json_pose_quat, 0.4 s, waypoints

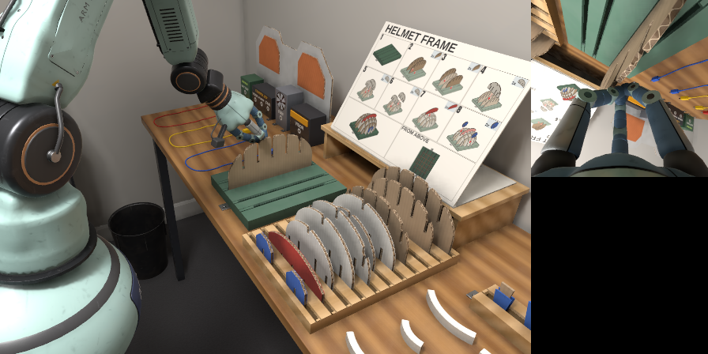R 461 243 114, 64 -1 -77, -2 100 -3, 0, tips 0 1 142, 4 7 148, -6 6 148. Base. Camera 34 -594 587, 39 75 -53, 88 -47 -1
{"arm": {"position": [0.461, 0.243, 0.114], "rotation": [0.341, -0.017, 0.940, -0.010], "gripper": 0.000, "thumb": [0.000, 0.001, 0.142], "index": [0.004, 0.007, 0.148], "middle": [-0.006, 0.006, 0.148]}, "base": [0.000, 0.000, 0.000]}

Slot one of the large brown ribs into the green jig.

{"arm": {"position": [0.461, 0.241, 0.122], "gripper": 0.017, "thumb": [0.000, 0.000, 0.136], "index": [-0.011, -0.004, 0.132], "middle": [0.010, -0.004, 0.131]}}
